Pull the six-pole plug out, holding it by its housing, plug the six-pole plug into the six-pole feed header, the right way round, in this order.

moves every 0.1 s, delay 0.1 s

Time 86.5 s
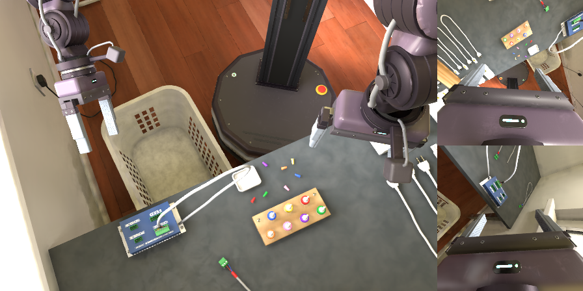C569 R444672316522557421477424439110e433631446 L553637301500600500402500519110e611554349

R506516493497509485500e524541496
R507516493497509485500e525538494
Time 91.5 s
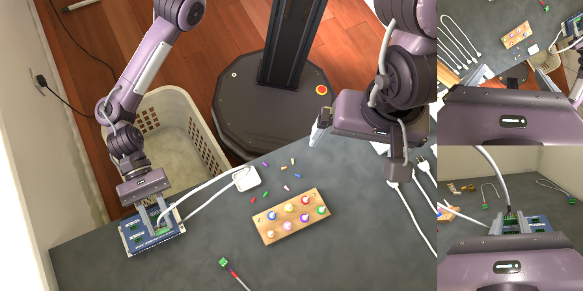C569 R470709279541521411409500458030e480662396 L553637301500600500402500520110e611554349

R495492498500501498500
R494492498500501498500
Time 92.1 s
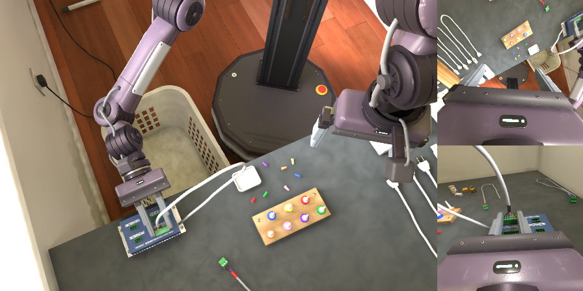C569 R470709279542521412409503458030e479662396 L553637301500600500402500519110e611554349

R508493502497499503500
R509493503496498504500
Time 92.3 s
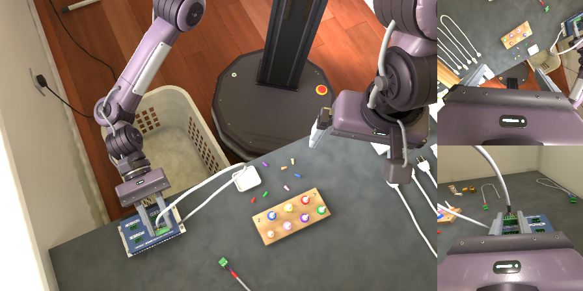C569 R470709279541521411409502458030e480663396 L553637300500600500402500520110e611554349

R509493503497498504500
R507493503498499502500 L503499502
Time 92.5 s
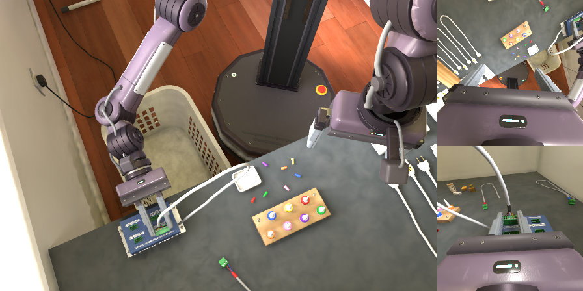C569 R470709279541521411409499458030e481663397 L552637300500600500402500520110e611554349

R503493501499500499500 L503499502
R497492499500500497500
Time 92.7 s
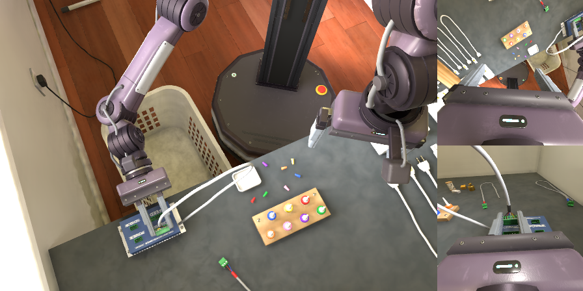C569 R470709279540521411409496458030e482664398 L553637300500600500402500519110e612554349

R494492499500501496500 L502499502
R493492498500502495500
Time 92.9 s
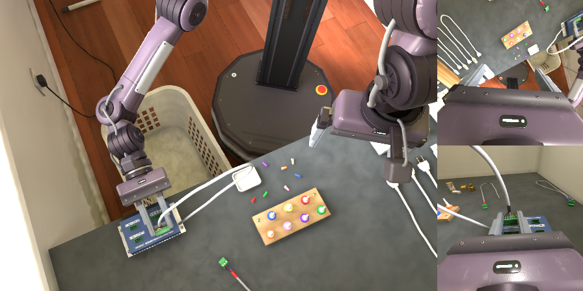C569 R470709279541521411409498458030e481663397 L553637301500600500402500519110e612554349

R494492498500501496500
R495492498500501498500e499494491 L500500501
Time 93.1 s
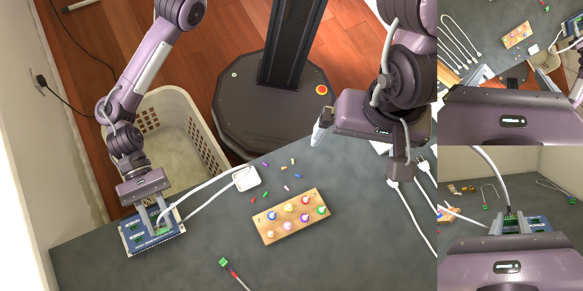C569 R470708279541521411409503458030e479662396 L553637301500600500402500519110e611554349

R500493500499500500500
R506493502497499502500
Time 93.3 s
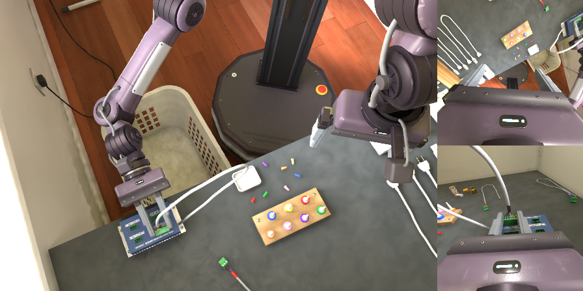C569 R470708279542521412409504458030e480662395 L553637300500600500402500520110e611554349

R508493503496499505500 L500499502
R510493503496498505500 L502498503
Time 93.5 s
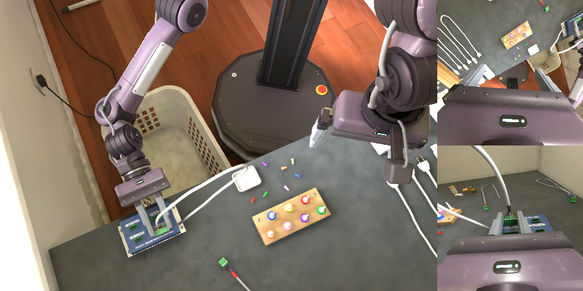C569 R470708279541521411409502458030e482663396 L553637300500600500402500520110e611554349

R509494503497498504500
R508494503498499502500 L504499502
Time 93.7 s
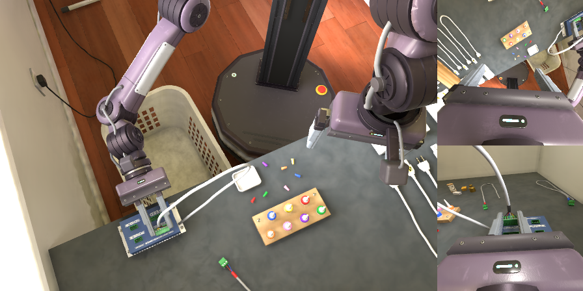C569 R470708279541521411409497458030e483664397 L552637300500600500402500520110e612554349

R503493501499500499500 L503499502
R497493499500500497500
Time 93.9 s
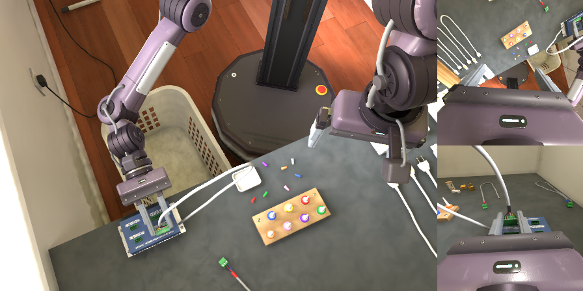C569 R470708279540521411409496459030e483664397 L553637300500600500402500519110e612554349

R494492499501501495500
R493492498501502494500
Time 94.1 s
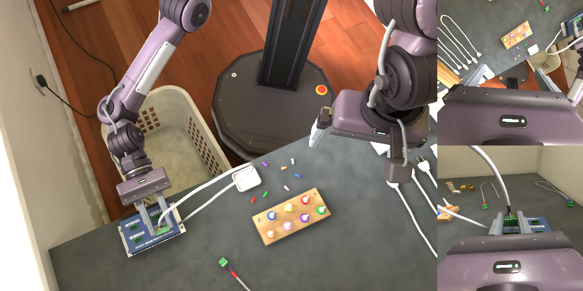C569 R470708279540521411409497458030e482663396 L553637301500600500402500519110e612554349

R494492498500501495500
R495493498 L501500501
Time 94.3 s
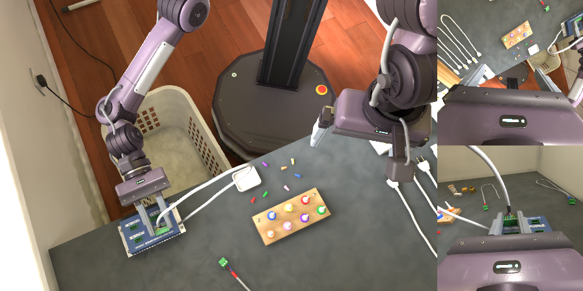C569 R470708279541521411409503458030e481662395 L553637301500600500402500519110e612554349

R501493500498500501500
R506494502497499503500 L500500501
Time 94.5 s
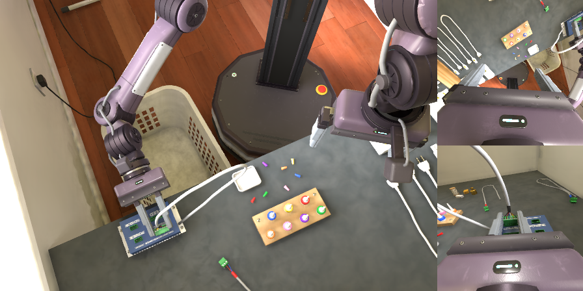C569 R470708279542521412409505458030e481662395 L553637301500600500402500520110e611554349

R509494503496499505500 L501499502
R510494503496499506500
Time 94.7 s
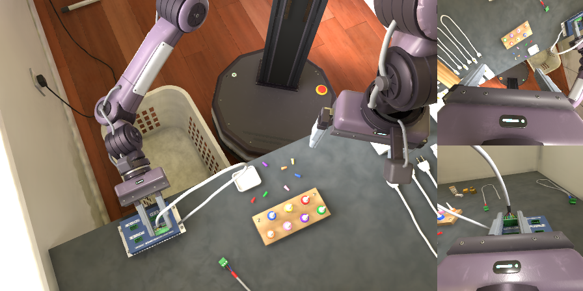C569 R470708279541521411409502458030e482662396 L553637300500600500402500520110e611554349

R509495503497498505500 L503498503
R504499502
